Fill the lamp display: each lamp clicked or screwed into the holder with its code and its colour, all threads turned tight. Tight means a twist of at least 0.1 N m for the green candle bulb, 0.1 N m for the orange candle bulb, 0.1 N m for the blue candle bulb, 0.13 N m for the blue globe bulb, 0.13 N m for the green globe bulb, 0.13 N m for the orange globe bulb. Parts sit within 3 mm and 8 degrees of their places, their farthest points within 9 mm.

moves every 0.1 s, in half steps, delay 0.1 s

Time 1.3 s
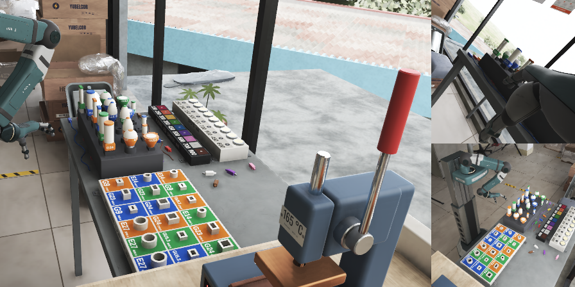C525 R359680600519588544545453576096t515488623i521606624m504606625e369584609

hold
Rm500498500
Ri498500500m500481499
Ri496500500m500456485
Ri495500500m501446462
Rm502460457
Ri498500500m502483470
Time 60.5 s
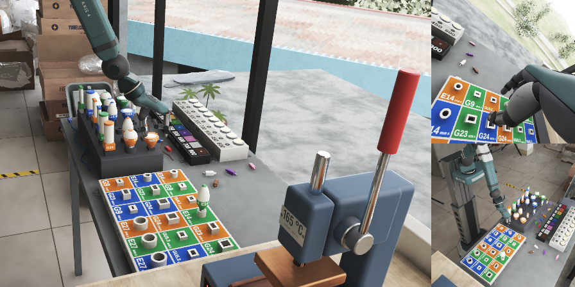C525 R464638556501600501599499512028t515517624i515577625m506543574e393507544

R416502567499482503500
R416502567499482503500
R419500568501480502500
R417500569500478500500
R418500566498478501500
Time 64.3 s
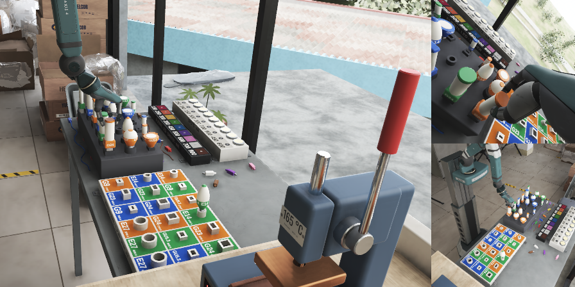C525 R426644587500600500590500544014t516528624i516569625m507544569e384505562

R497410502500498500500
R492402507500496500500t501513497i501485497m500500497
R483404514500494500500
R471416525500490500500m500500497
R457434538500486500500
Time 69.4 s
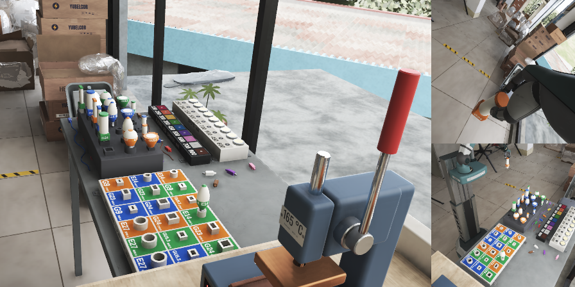C525 R277615670500600501473499596015t516527624i515568625m507545563e306500583

R502500499 B471502424
B470502422
R502500499500500500500 B470502422
B470502423
B471502426
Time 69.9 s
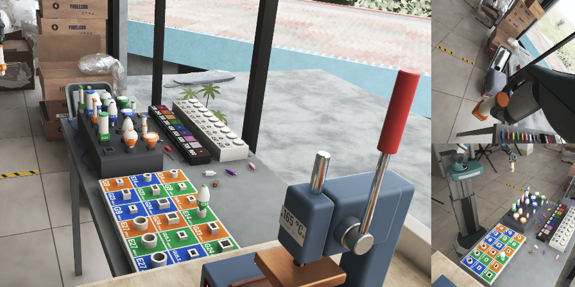C525 R304615671500600501501499600015t516527624i515568625m507545563e307500579

B473502431
B476502437
R500500500 B479501446
B483501457
B487501466
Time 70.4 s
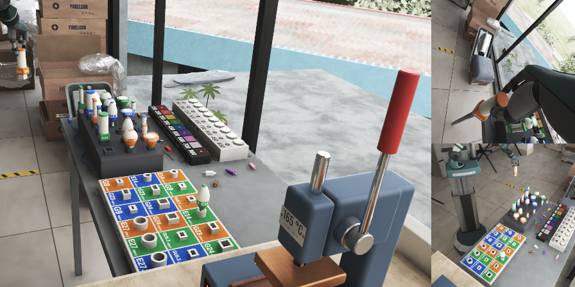C525 R325615665500600501525499597015t516527624i515568625m507545563e306501576

R500498500 B491501476
B495501488
R498500501 B501501494
R498500501 B510501490
B520500478
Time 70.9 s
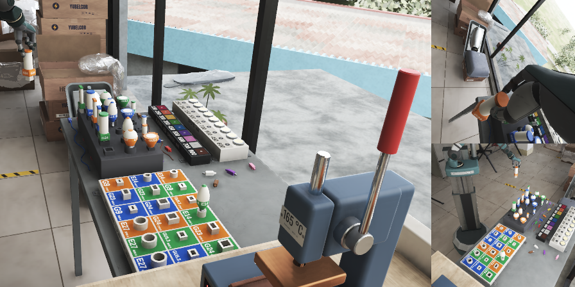C525 R331615663500600501531499595015t516527624i515568625m507545563e308501574

R509498495 B529500465
B538499455
B546498446
B553497438
R503500496 B558497434
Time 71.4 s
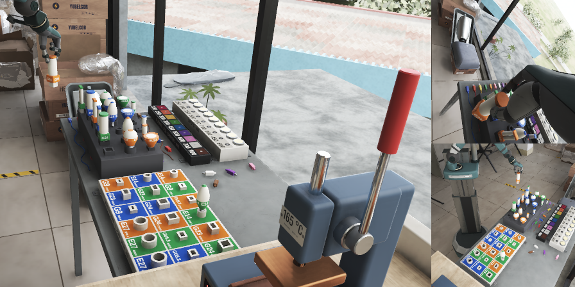C525 R368615646501600500544499590015t516527624i515568625m507545563e335500559

B563496429
B567495424
R501498497 B570495422
B570494423
B569494423
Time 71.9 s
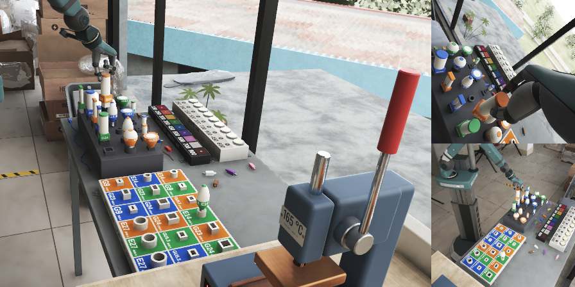C525 R429615601501600500567499575015t516527624i515568625m507545563e374500526

B566495428
B562495434
B557496438
B552496446
B545497455
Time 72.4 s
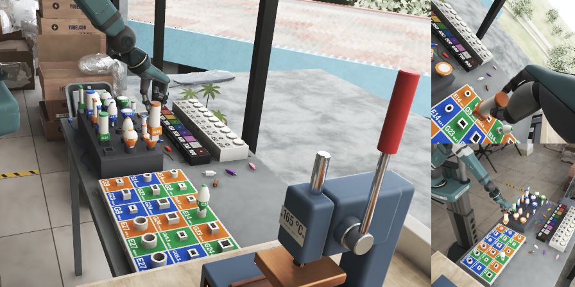C525 R474615543501600500584499555015t516527624i515568625m507545563e400500487

R497498502 B536498463
B527498473
R496500505 B518498482
R497500504 B508499492
R497500504
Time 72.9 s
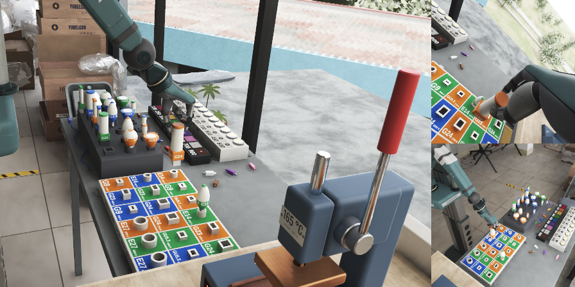C525 R488615514501600500589499545015t516527624i515568625m507545563e408500470

hold
hold
hold
hold
hold
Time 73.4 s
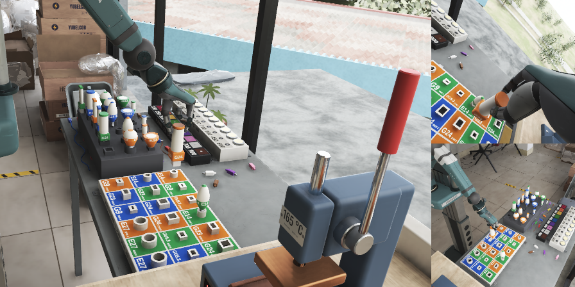C525 R488615515501600500589499545015t516527624i515568625m507545563e408500470

hold
hold
hold
R499524498 B500500500
R498554497
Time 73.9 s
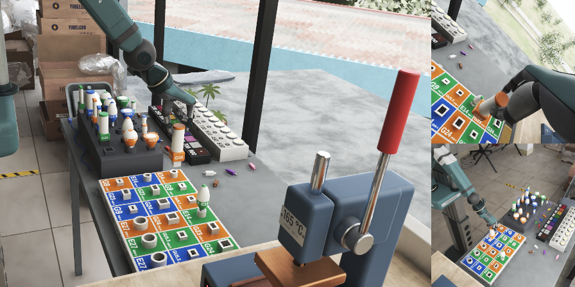C525 R488616514501600500589499545015t516527624i515568625m507545563e408501471

R500584496
R502602495500502500500
R502608495
R500602496
R499588498
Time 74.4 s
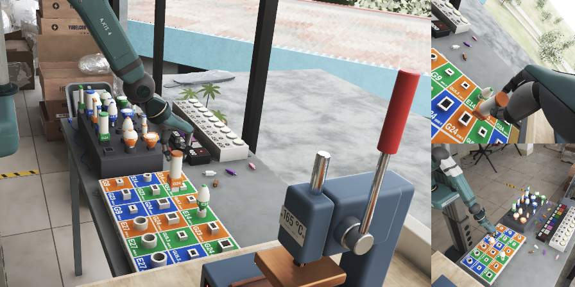C525 R488641513500600500590500544015t516527624i515568625m507545563e421516476

R499572498
R497552499
R497532499
R500514500
R500504500
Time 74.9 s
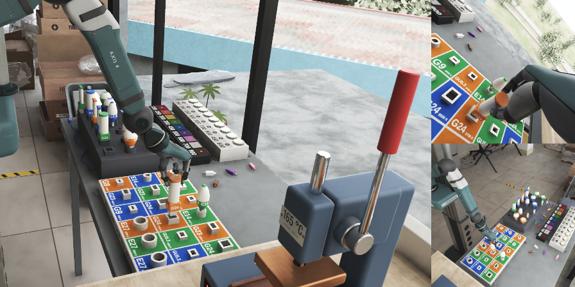C525 R488656513500600500590500544015t516527624i515568625m507545563e425526479

hold
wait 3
R497500499
R497504499
R498508501
R500510500
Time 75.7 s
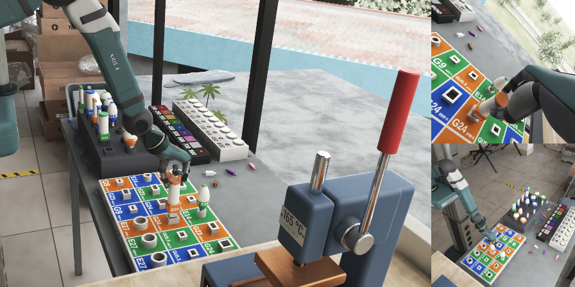C525 R487657513500600500590499544015t516527624i515568625m507545563e426527479

R500510500
R500510500
R500510500
R500510500
R500510500
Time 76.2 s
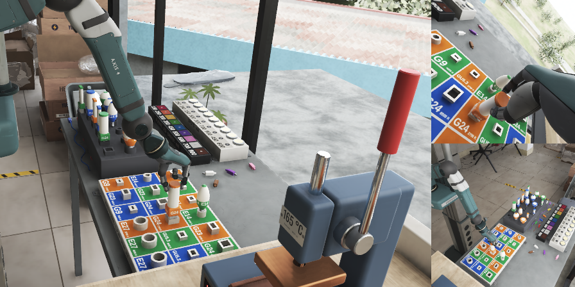C525 R488660513500600500590500544015t516527624i515568625m507545563e427529479

R500510500
R499510498
hold
R500500500500500500500
hold
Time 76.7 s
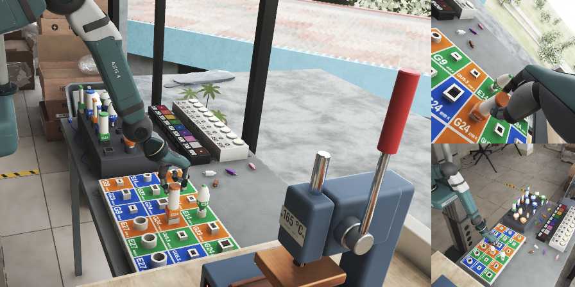C525 R488661513501600500590499544015t516527624i515568625m507545563e427530479

hold
hold
hold
hold
R497506499
R497508499t502520494i503480494
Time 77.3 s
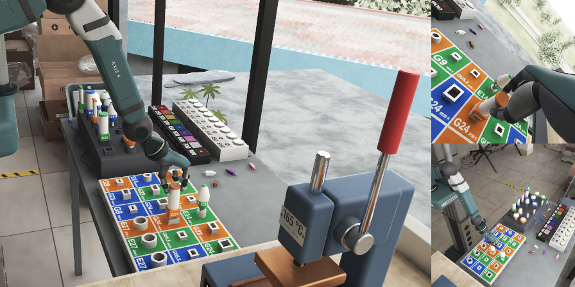C525 R488661513501600500590499544015t515527624i515568625m507545563e427530479

R497512499499500503500t502523493i503477493
R499514498t502524492i503477492
R499514498
R499512498500500500500
hold
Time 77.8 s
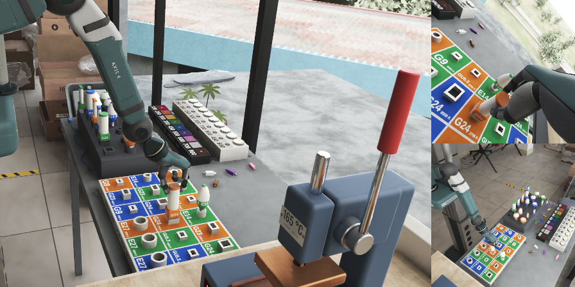C525 R488661513500600500590500544014t515527624i515567625m507545563e427530480

hold
R499502498
R499496498
R500496500
R500496500
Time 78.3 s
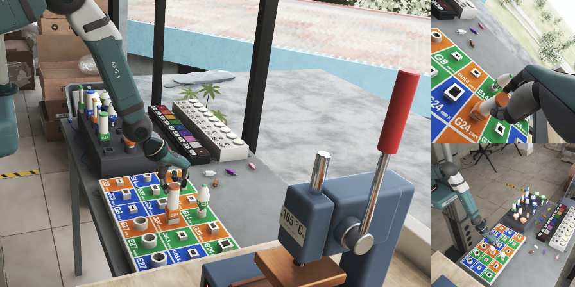C525 R487661513500600500590500544014t515527624i515567625m507545563e427530479

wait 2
R500498500t501513497i502488497
Rt500501500i500500501
Rt500498500i500502500
R500492500t500496500i500504500
R500476500t500490500i500509500m500499503
R499456498t500490499m500500506
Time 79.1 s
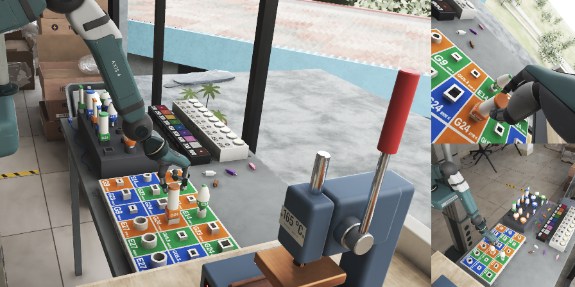C525 R488658513500600500590500544023t515521625i515573625m507544564e426528479

R493434504t500494500i500504500m500499507
R487420510500498500500t500499500m500500506
R475428521500494500500m500500505
R461444533498490501500i500501500
R447466545498486501500
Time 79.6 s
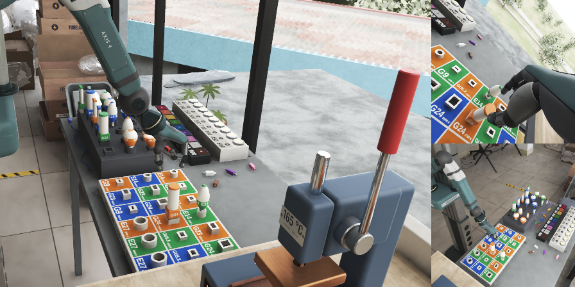C525 R482641518501600500588499548030t515516624i515577625m507544573e417514478

R438482553498484501500
R447492548501488502500
R462498535501492502500
R478502519
R492500507500498500500
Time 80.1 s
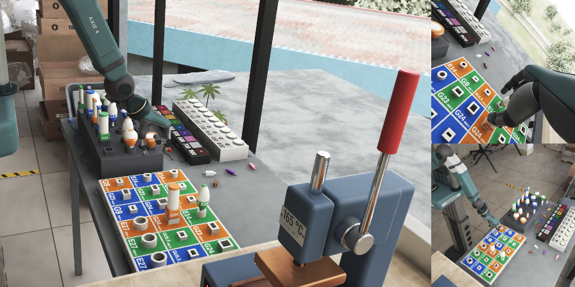C525 R471638527500600500583500556030t515516624i515578625m507544574e412510482

hold
R498500501
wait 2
B498500500
B493500500
B485500500
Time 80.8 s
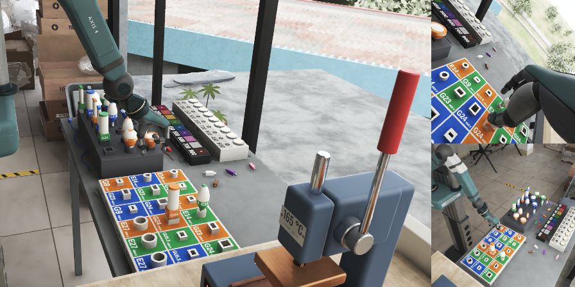C525 R471638528500600500583500556030t515516624i515578625m507544574e411510483

B476500500
B468500499
B461500499
B454500499
B448500500
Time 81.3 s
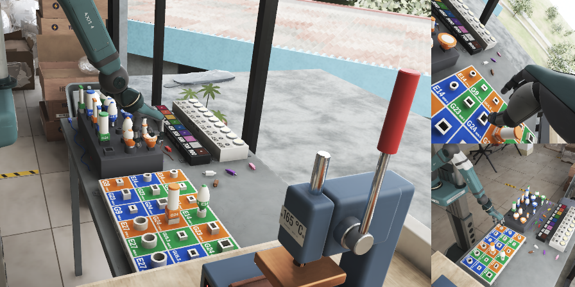C525 R463638543500600500582500557030t515516624i515578625m507544574e403510500

B443500500
B438500500
B434500500
B431500501
B430500501
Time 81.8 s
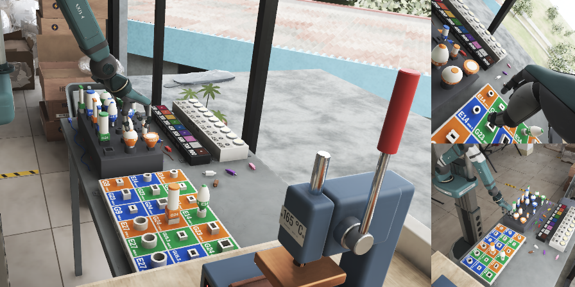C525 R449638573500600500582500557030t515516624i515578625m507544574e388510531

B429500501
B428500501
B429500501
B432500501
B435500501
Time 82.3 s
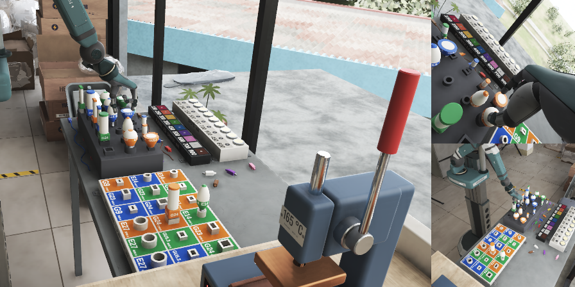C525 R432638608500600500582500557030t515516624i515578625m507544574e372510565

B439500501
B443500501
B449500501
B454500501
B462500500
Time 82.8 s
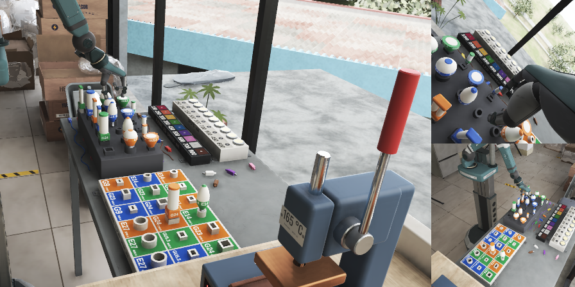C525 R418638636500600500582500557030t515516624i515578625m507544574e359510592

B469500500
B477500500
B485500500
B493500501
hold
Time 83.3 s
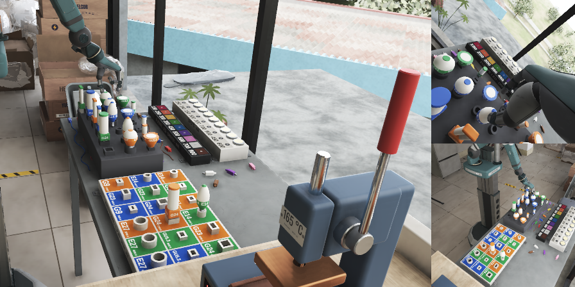C525 R413638648500600500582500557030t515516624i515578625m507544574e354510602

hold
hold
hold
hold
hold
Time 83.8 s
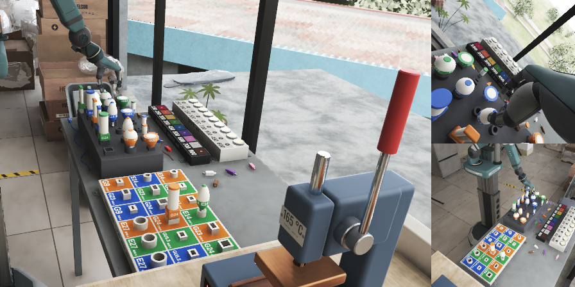C525 R412638648500600500582500557030t515516624i515578625m507544574e354510602

hold
R508508486500504500500
R517522477500506500500
R517542477500506500500
R514558481
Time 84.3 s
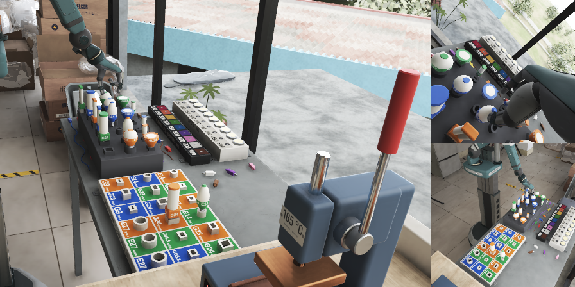C525 R415642645500600500583500555030t515516624i515578625m507544574e357514602

R508562489
R503556496
R499542498
R499526498
R499512498
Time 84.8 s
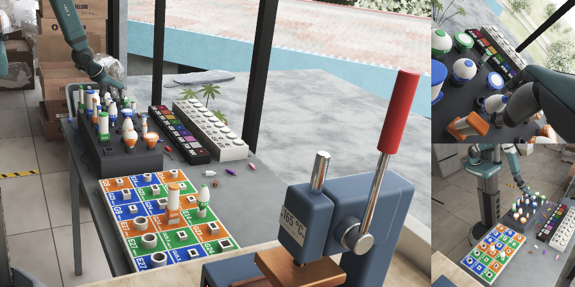C525 R416656643500600500584500554030t515516624i515578625m507544574e363523605

hold
hold
hold
R498500501
R497500502
hold
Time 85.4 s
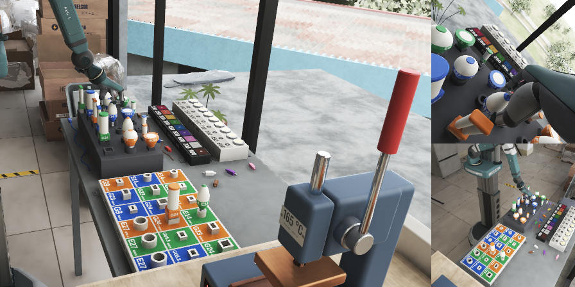C525 R416657643500600500584500554030t515516624i515578625m507544574e363524605

hold
R500500500
hold
Rt500501500i500499500
Rt500505500i500495500
hold
Rt500505500i500495500
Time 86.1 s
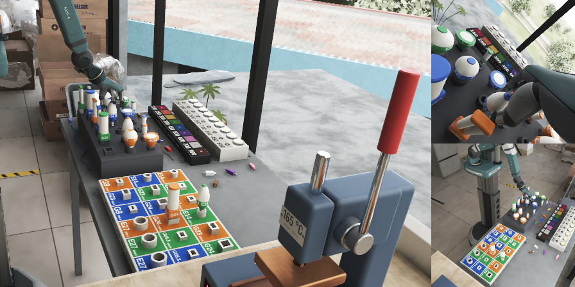C525 R416657643500600500584500554025t515519624i515574625m507544574e363524605

Rt500504500i500495500
Rt500504500i500495500
Rt500504500i500495500
Rt500504500i500495500
Rt500502499i501497499
Rt500506499i501494499m500500498
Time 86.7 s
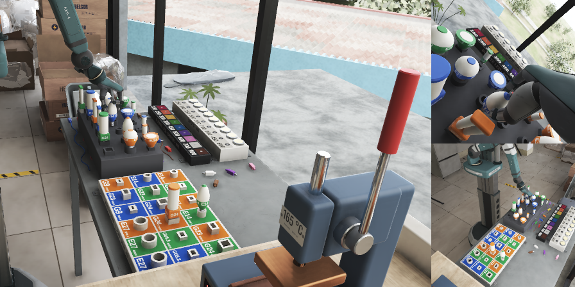C525 R416657643500600500584500554018t515524625i515569626m507544574e363524605

Rt501508498i502492498m500500497
R500490500m500500497
R500478500t501510498i501491498m500500497
R499456498m500500497
R499432498m500500497
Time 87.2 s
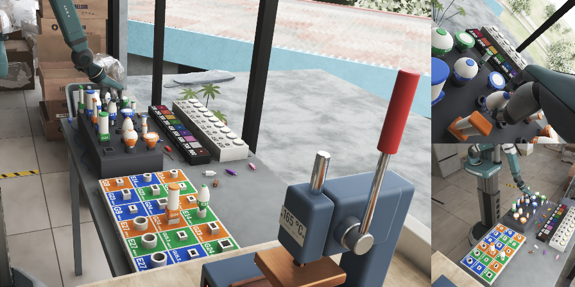C525 R416654643500600500584500554017t515524624i516568625m507544570e361520604

R503420494500502500500i501491498m500500497
R508418486500504500500t501510498i501490498m500500497
R515428473500506500500m500500497
R522440465500508500500m500500497
R528452455500512500500t501511498m500501498
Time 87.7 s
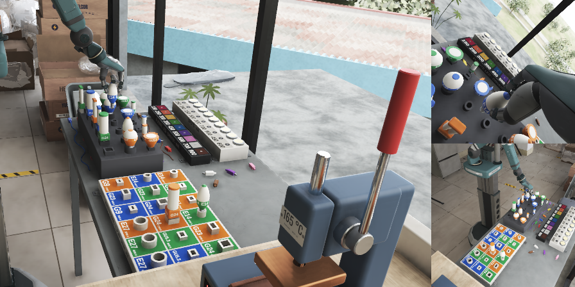C525 R418634639500600500586500551017t515524624i515568625m507544565e354506596

R534464442500514500500m500501498
R542476431500516500500i501489497
R549488420500518500500
R554494412500520500500t501511497i502489497
R556498407500520500500t501512497
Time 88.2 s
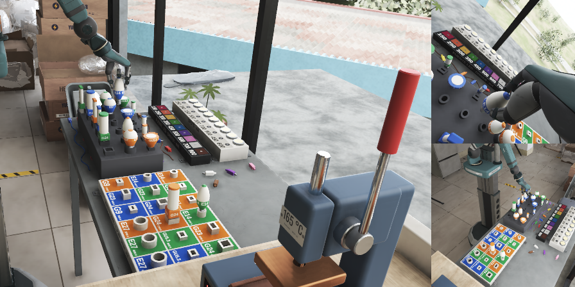C525 R429627622500600501592500538017t515525624i515567625m507545562e355503586

R557498404500520500500
R556500403500520500500
R557500402500520500500
R557500402500520500500
R557502404499518498500
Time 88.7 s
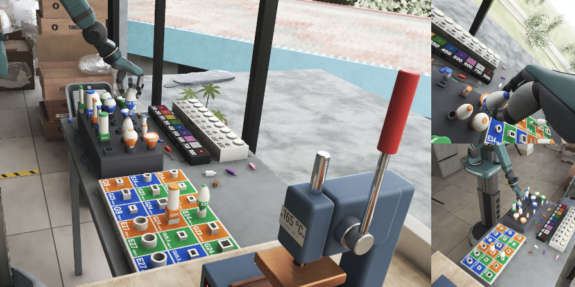C525 R444626598500600501598500519017t515525624i515568625m507545562e361507576

R553504406499518498500
R550514413500516500500
R545526420500514500500
R538544433499512498500
R530560447499510498500
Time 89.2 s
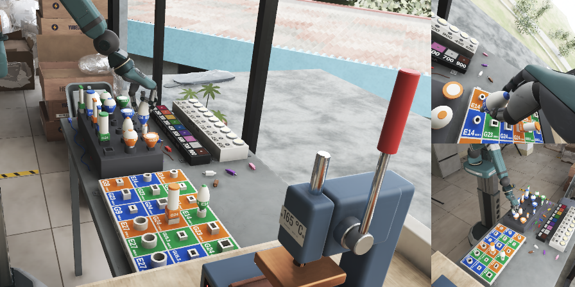C525 R457631575500600500600500504017t515525624i515568625m507545562e369515567

R520576462
R511588475499504498500
R505590488
R500582496
R499564498
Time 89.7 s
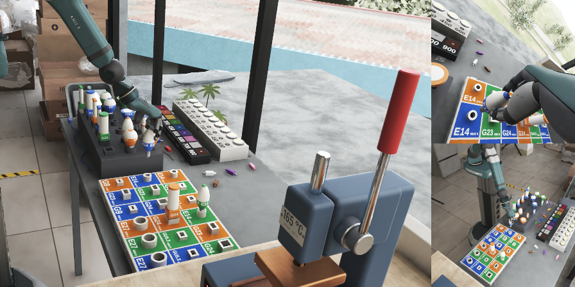C525 R462653568500600500600500500017t515525624i515568625m507545562e379532564

R500544500
R500524500
R498510501
hold
hold
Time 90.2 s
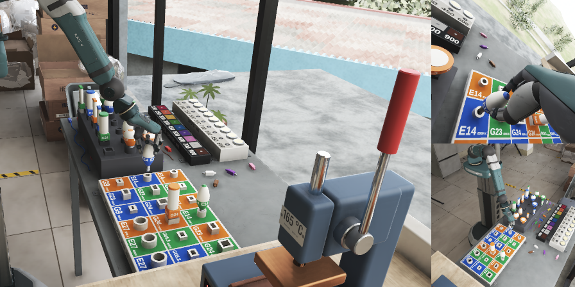C525 R462661568501600500600499500017t515525624i515568625m507545562e381537564

hold
R501500497
R501506497
R501510497
R501512497
R501510497
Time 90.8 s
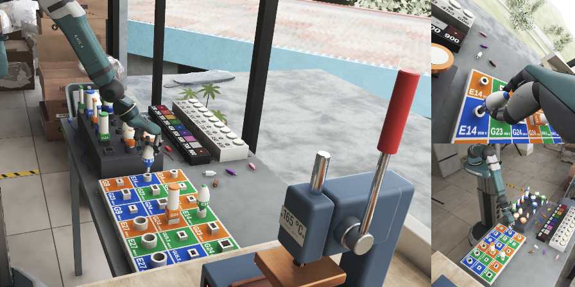C525 R462663568501600500600499500017t515525624i515568625m507545562e381539564

R499510498
R500508500
R500508500
R500510500
R500510500
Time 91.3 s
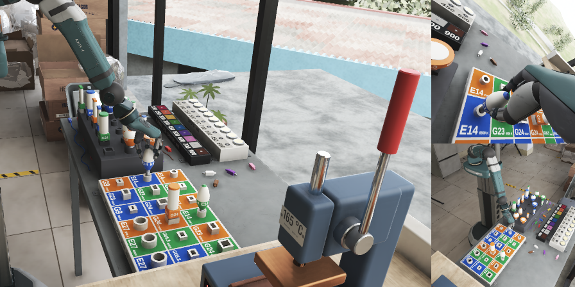C525 R462665568501600500600499500017t515525624i515568625m507545562e382541564

R500510500
R500498500
R501498502
R501500502
Rt503512498
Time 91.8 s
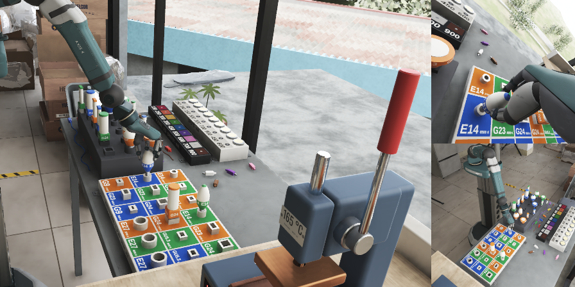C525 R462666567501600500600499500017t514524624i515567625m507545562e382541564

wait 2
Rt501512497i501489497m500500501
Rt500500499i500500499m500500502
Rt500495500i501505500
Rt496496500i505504500m500500502
Rt489500500i512500500m500500502
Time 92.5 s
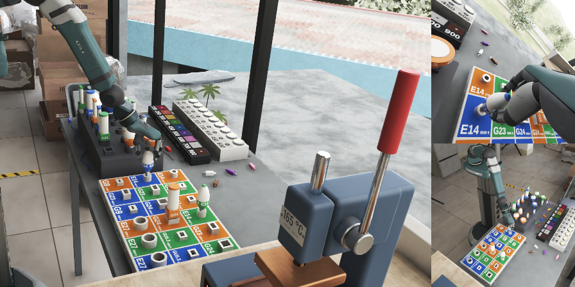C525 R462666568501600500600499500023t513520624i517571625m507545565e382541564

Rt484506500i516494500m500499502
Rt485509500i513492500m500500502
Rt493510500i505491500m500500502
Rt503511500i498490499
Rt510513499i493487497
